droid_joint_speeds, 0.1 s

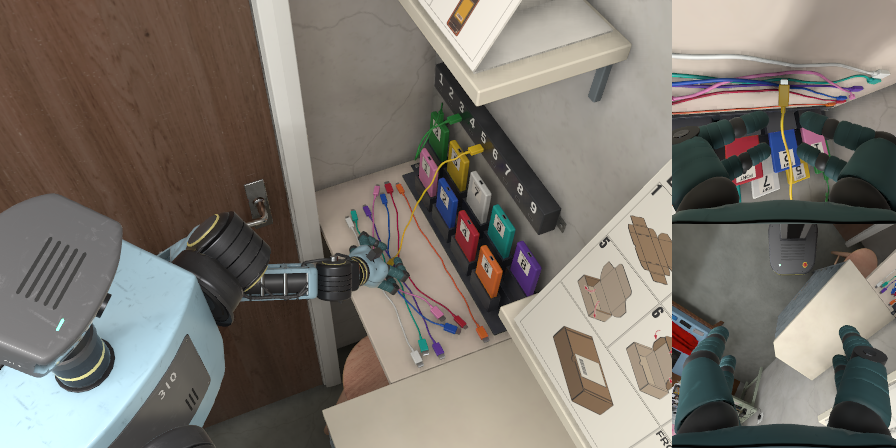R joints 150 29 -103 96 144 -103 -23, 330 -82 565, 0 0 -100, 0 100 0, 112, tips 19 -66 131, 19 66 131, -19 66 131, -19 -66 131. L joints -47 -5 38 121 -23 -50 -37, 151 580 61, 13 77 -62, -93 30 18, 26, tips 19 21 109, 19 -21 109, -19 -21 109, -19 21 109. Torso joints 850. Base. Camera 502 -124 1240, -34 50 -80, 87 49 -6

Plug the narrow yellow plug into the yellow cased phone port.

[0.00, 0.00, 0.00, 0.00, 0.00, 0.00, 0.00, 0.00, 0.000, 0.000, 0.000, 0.000, 0.000, 0.000, 0.000, 0.000, 0.000, 0.000, 0.000, 0.000, 0.03, 0.03, 0.01, -0.07, 0.00, 0.03, 0.01, 0.77, 0.000, 0.000, 0.000, 0.000, 0.000, 0.000, 0.000, 0.000, 0.000, 0.000, 0.000, 0.000, 0.000, 0.000, 0.000, 0.00]
